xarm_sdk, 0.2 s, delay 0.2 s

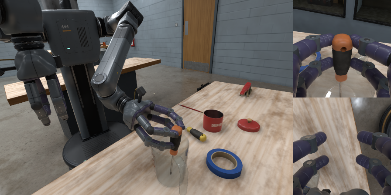R 662 -211 265, 0 0 -100, -100 7 0, 48, tips 22 -33 176, 22 33 176, -22 33 176, -22 -34 176. L 880 56 178, 90 32 -29, 34 -94 0, 19, tips 22 18 174, 22 -20 175, -22 -22 175, -22 22 175. Camera 1136 -190 454, -78 49 -40, 56 82 -8
right.set_servo_cartesian([662.0, -210.6, 265.4, -179.8, 0.0, -94.3])
right.set_gripper_position(267)
right.move_thumb(22.1, -33.4, 176.0)
right.move_index(22.1, 33.4, 175.8)
right.move_middle(-22.1, 33.4, 175.8)
right.move_ring(-22.1, -33.7, 175.7)
left.set_servo_cartesian([880.3, 56.2, 178.1, 179.6, -72.9, 20.3])
left.set_gripper_position(107)
left.move_thumb(22.1, 18.3, 174.3)
left.move_index(22.1, -19.9, 174.8)
left.move_middle(-22.1, -22.4, 175.4)
left.move_ring(-22.1, 22.4, 175.0)

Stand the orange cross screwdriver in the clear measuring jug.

right.set_servo_cartesian([661.9, -210.4, 265.8, -179.8, 0.0, -94.3])
right.set_gripper_position(265)
right.move_index(22.1, 33.3, 176.4)
right.move_middle(-22.1, 33.3, 176.4)
right.move_ring(-22.1, -33.4, 176.4)
left.set_servo_cartesian([880.8, 56.8, 178.8, 179.4, -72.8, 20.5])
left.set_gripper_position(63)
left.move_thumb(22.1, 17.4, 173.8)
left.move_index(22.1, -17.4, 173.8)
left.move_middle(-22.1, -18.9, 174.4)
left.move_ring(-22.1, 19.5, 174.0)
